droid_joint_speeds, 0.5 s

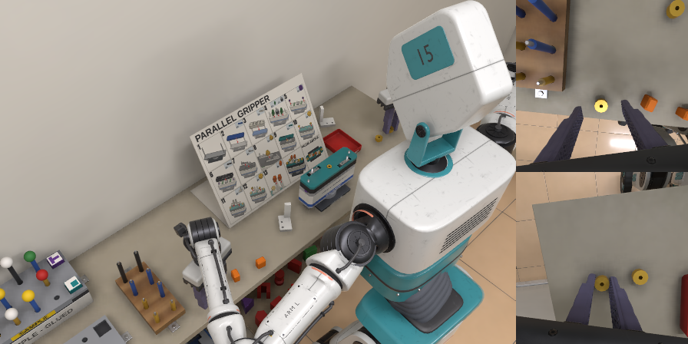R joints 84 69 -93 99 -93 82 -139, 445 -390 869, -1 0 -100, 18 98 0, 24. L joints 122 108 -122 127 82 -95 41, 275 449 897, 0 -1 -100, 33 -94 1, 67. Torso joints 360. Base. Camera -320 747 2070, 54 -40 -74, -60 -80 0

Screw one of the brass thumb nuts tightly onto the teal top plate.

[0.11, 0.00, 0.08, 0.10, 0.06, 0.17, -0.02, 1.00, 0.00, 0.00, 0.00, 0.00, 0.00, 0.00, 0.00, 0.48, 0.000, 0.000, 0.000, 0.000]
